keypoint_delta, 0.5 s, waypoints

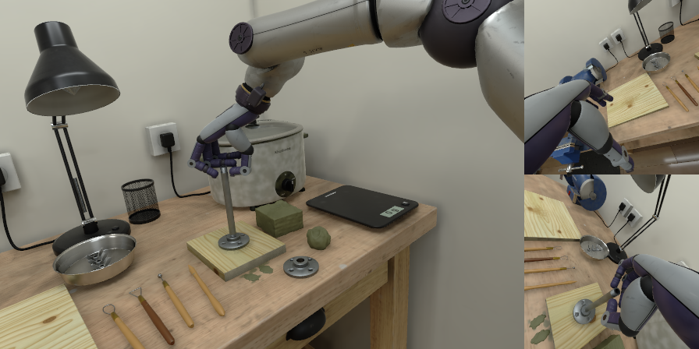R -91 198 620, -1 100 0, -96 -1 27, 4, tips 17 33 113, 25 69 114, 5 37 99, -11 30 88. L -274 87 179, 0 100 0, 80 0 -60, 106, tips 17 12 136, 28 -115 137, 6 -116 138, -18 -116 134. Camera 1229, -3 30 95, 99 10 0

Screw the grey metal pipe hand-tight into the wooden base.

R497501500497499506504499488t500501500i499491500m500500500r500500499 L500500500
